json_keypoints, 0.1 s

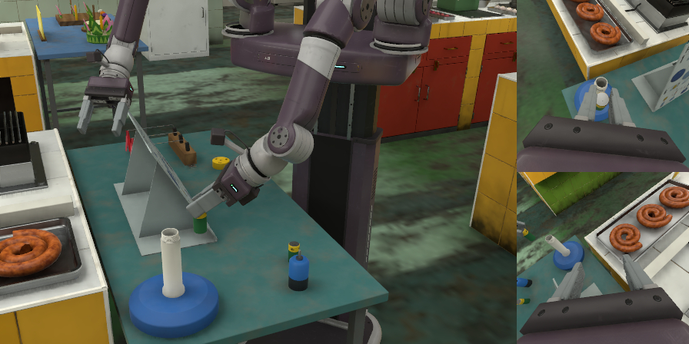R 420 -387 311, 74 20 -65, 26 -97 0, 70. L 551 -60 253, 16 -75 -65, -98 -22 1, 25. Base. Camera 1381 435 766, -83 -37 -42, -41 91 1
{"right": {"points": [332.1, -411.0, 388.5, 408.8, -343.8, 310.8, 432.1, -430.9, 310.8]}, "left": {"points": [531.7, 29.4, 330.3, 529.3, -65.2, 253.1, 572.7, -55.4, 252.6]}, "base": [0.0, 0.0, 0.000]}

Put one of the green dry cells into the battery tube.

{"right": {"points": [332.1, -411.3, 388.4, 408.7, -344.0, 310.8, 432.0, -431.1, 310.6]}, "left": {"points": [533.0, 23.9, 330.3, 542.6, -67.9, 253.0, 562.1, -63.5, 252.8]}, "base": [0.2, 0.0, 0.000]}
